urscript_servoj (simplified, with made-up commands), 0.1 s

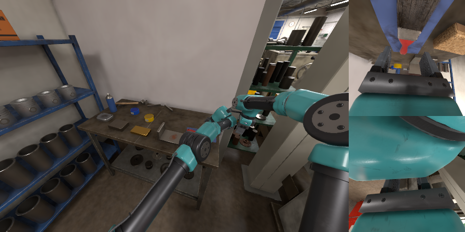R joints -4 32 88 -17 61 -57, 659 -298 184, 2 9 -100, 94 -34 -1, 38. L joints -33 81 36 -44 89 -60, 771 -109 72, 11 48 -87, -97 23 0, 68. Camera 57 14 659, 81 13 -57, 16 -99 0
right: servoj([-0.0723, 0.5525, 1.5422, -0.3043, 1.0658, -1.0002])
right: rq_move(151)
left: servoj([-0.5772, 1.4156, 0.6325, -0.7608, 1.5540, -1.0437])
left: rq_move(70)

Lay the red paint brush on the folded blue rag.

left: servoj([-0.5723, 1.3927, 0.6691, -0.7556, 1.5380, -1.0280])
